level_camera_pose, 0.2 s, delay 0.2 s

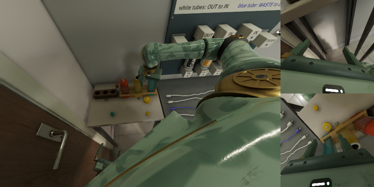R 48 453 384, 0 100 1, -96 0 28, 69. L -178 702 92, 5 39 92, 86 46 -24, 110. Base. Head -39 54. Camera 1428, 0 81 59, 100 0 0
R512613346500600501404500528069 L456675273505539592586546476110 B500500500 E500500

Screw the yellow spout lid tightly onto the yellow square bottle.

R512628345500600500403500525069
